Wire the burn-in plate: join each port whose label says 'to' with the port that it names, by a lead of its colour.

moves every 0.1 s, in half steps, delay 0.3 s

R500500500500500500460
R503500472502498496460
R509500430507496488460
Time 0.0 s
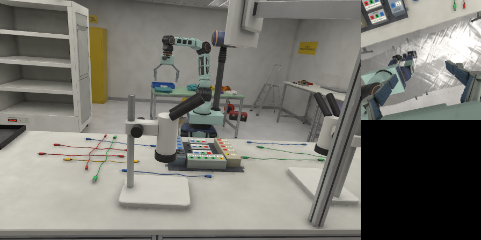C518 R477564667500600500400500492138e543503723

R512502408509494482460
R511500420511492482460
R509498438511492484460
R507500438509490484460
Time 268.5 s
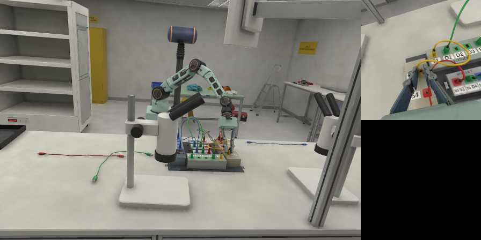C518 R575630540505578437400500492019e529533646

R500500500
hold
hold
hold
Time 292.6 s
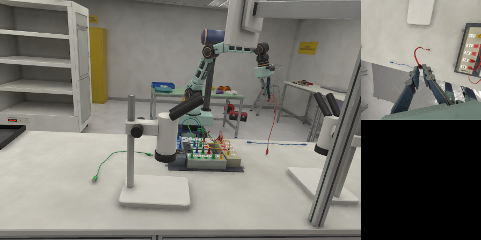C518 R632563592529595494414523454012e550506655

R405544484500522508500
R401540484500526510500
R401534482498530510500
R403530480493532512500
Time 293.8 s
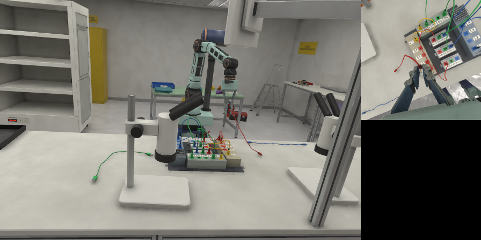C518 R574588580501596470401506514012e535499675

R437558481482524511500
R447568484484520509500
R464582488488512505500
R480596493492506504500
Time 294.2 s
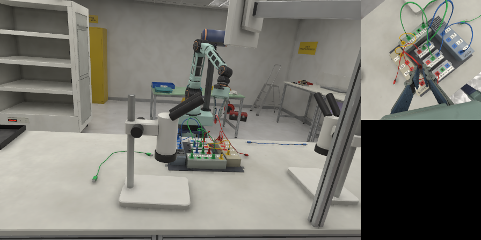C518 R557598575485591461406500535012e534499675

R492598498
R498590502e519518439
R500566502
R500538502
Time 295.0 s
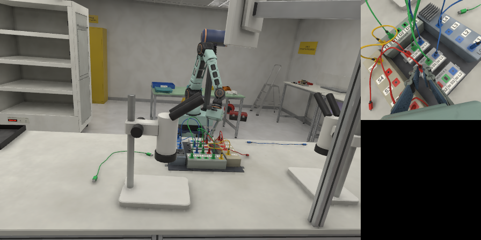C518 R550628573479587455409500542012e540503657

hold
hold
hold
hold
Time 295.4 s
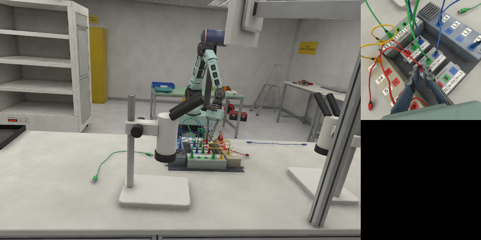C518 R550629573479587455409500542012e540503657

hold
hold
hold
hold
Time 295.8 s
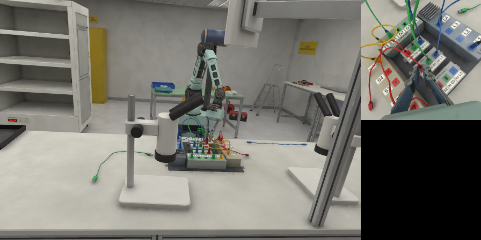C518 R550629573479587455409500542012e540503657

hold
R500504500
R500508500498500502500
R500510500
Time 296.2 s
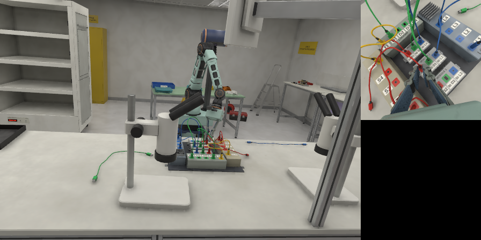C518 R550629573479587455409500542012e540503657

R500510502
R498512502
R498512500
R500510500
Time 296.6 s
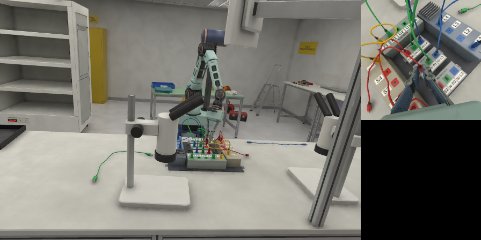C518 R551630573479586454409500542012e541504656

R500510500
R500512500
R500516500500500500500
R498516500
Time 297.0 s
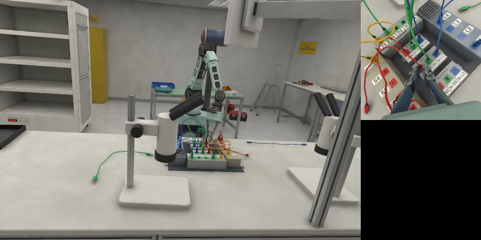C518 R550632573478586454409500542012e542505654

R498518500
R498522500
R498522500
R498522500
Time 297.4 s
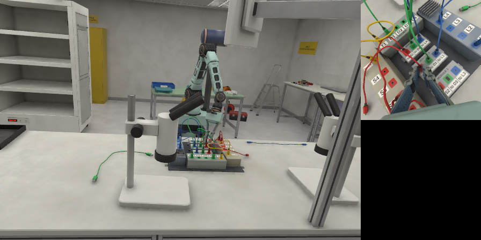C518 R551633573478585453409500542012e543505654

R498526500
R498530500
R500502496502500500500
R500502498504500500500
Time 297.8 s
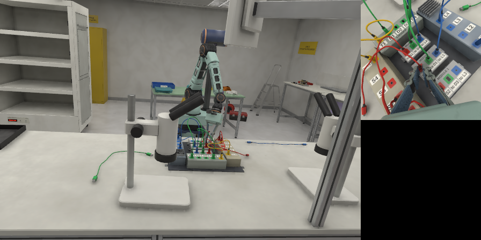C518 R551634573478585452409501542012e544505653

hold
hold
hold
hold
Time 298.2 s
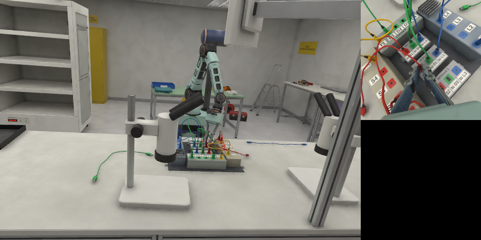C518 R551635573478585453409500542012e544506653

R498502500502500498512
hold
hold
hold
hold
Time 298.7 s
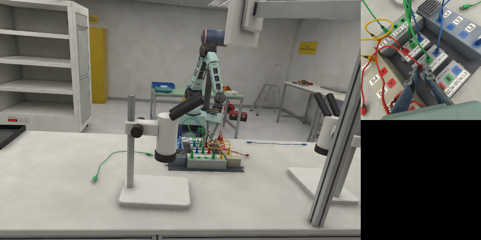C518 R550635573479586453409500542015e544505653

hold
R506460508506504502500
R511420518512506505500
R511396518516506505500
R508388508522508505500
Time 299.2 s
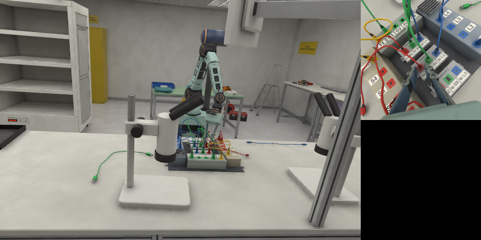C518 R550635573479586454409500542024e544505653

R506386500526510505500
R508384498528508503500
R508386496524506497500
R514394493520506491512
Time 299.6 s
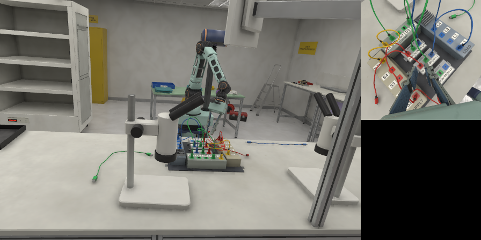C518 R552615576473589464412492547024e538501663

R537418486517506487500
R561454479511506482500
R581486471509506480500
R589504470509508476500
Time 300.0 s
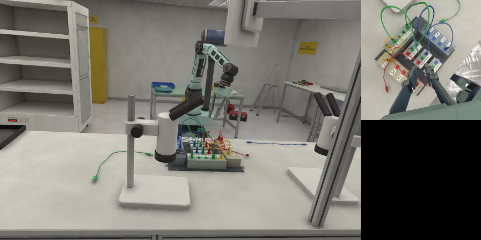C518 R554590576474595482414486549024e537501663

R593516468513510475500
R593520468517510475500
R591530468523510475500
R585544472529512475500
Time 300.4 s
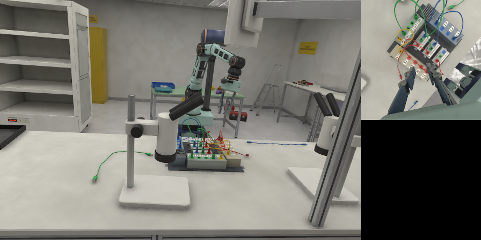C518 R570584570488599491415494553036e540505653

R571562475531512477500
R561576479531512475500
R547590482529512475500
R535596487525512475500
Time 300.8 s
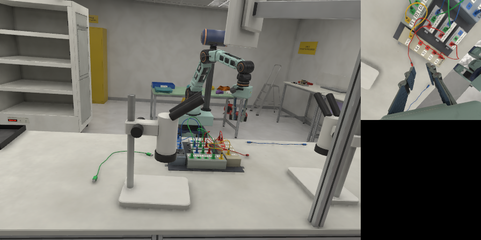C518 R590590564506599509419499559036e546516634

R528604491519510479500
R526606495515508485500
R518598499
R512578503
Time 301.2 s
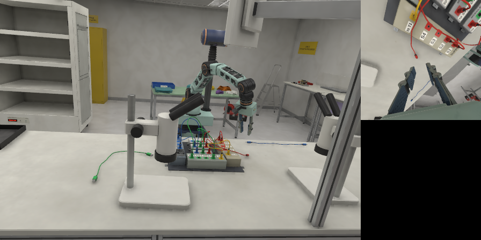C518 R601609560524593529424499566036e547533617

R506542504
R500514502
R498502500500500500500
hold
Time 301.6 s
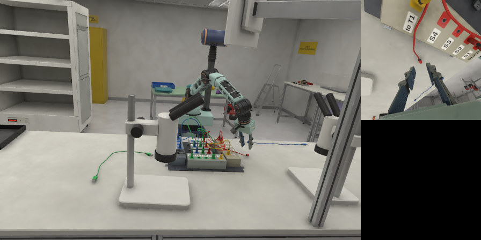C518 R605629559531588535427499568036e547543610

hold
R506512504500498498497
R512528509500496498500
R515542513500494498500
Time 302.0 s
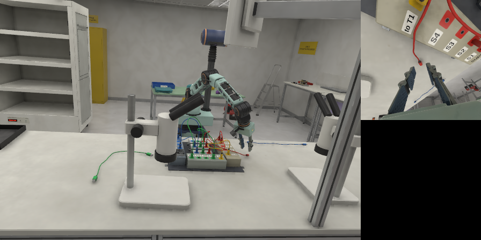C518 R605631559531588535427499568036e547543610

R517544517502492498500
R513542515
R510536510
R506522508
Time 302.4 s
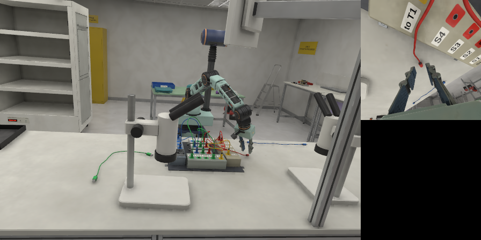C518 R607636561532588536425500566033e548545609

R502510502
R500504500
R500504500500500500467
hold
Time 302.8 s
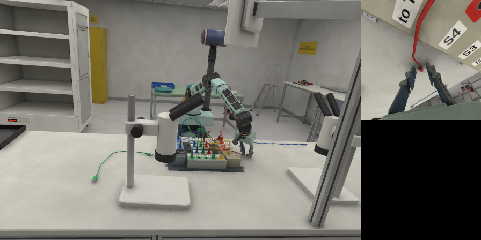C518 R610644564531587537423500564033e550549607

hold
hold
hold
hold
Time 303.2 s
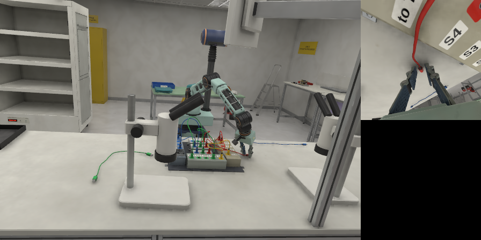C518 R610644563531587537423500564022e550549607

hold
hold
R500472500
R500442500498502502500
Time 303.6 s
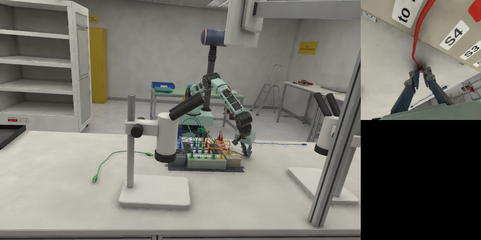C518 R610644563531587537423500564012e550549607

R500422498490508508500
R498422500481514517500
R496430498475522527500
R494438494468528535500
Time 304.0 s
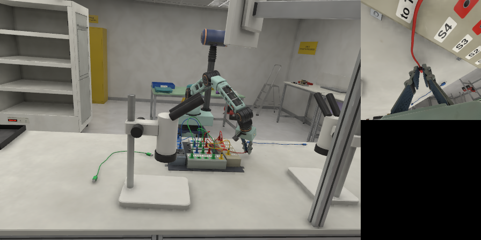C518 R610636563531588535424500565012e550545609

R490446490468530539500
R485450485470532543500
R477462479472532545500
R471474475474532545500e553506526
